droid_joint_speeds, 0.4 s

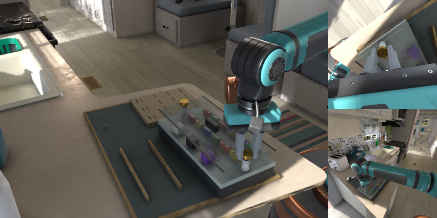R joints 8 10 81 0 88 124, 759 -100 107, 0 0 -100, 74 -67 0, 23. Camera 1342 208 608, -61 -60 -51, -69 73 -3

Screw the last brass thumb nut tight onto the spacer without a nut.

[0.00, 0.00, 0.00, 0.00, 0.00, 0.01, 0.66]
